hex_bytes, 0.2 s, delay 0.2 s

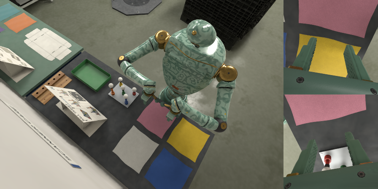R 83 1032 507, 1 100 1, -61 1 -79, 49. L 244 1026 379, 0 100 0, 60 0 80, 49. Base. Camera 1227, 3 88 47, 100 -4 0

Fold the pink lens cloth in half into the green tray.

8337F49A98097FF7F08D07CB8359AB7FD7FE7EF8E4800800800
